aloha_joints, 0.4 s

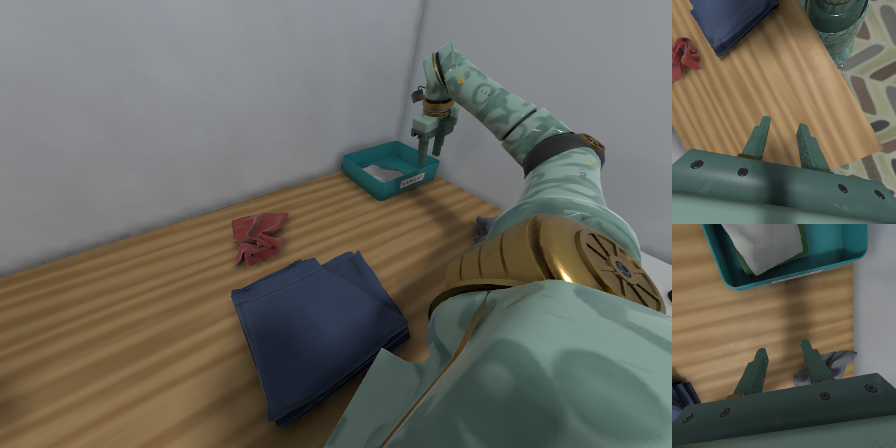R joints 128 99 -93 84 -164 142 -56, 330 -696 981, -6 -19 -98, -34 -92 20, 46. L joints 121 55 -89 104 -96 110 -138, 480 213 1033, -8 -33 -94, -43 86 -27, 37. Torso joints 219. Base. Head -52 42. Camera 171 -66 1259, 46 -59 -67, -79 -61 0
[2.116, 0.961, -1.549, 1.816, -1.673, 1.919, -2.413, 0.34, 2.235, 1.721, -1.627, 1.462, -2.864, 2.485, -0.975, 0.42, 0.219, 0.000, 0.000, 0.000, -0.909, 0.734]

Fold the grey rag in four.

[2.116, 0.961, -1.552, 1.818, -1.672, 1.916, -2.412, 0.34, 2.003, 1.938, -1.422, 1.619, -2.710, 2.445, -0.945, 0.42, 0.220, 0.000, 0.000, 0.000, -0.909, 0.734]
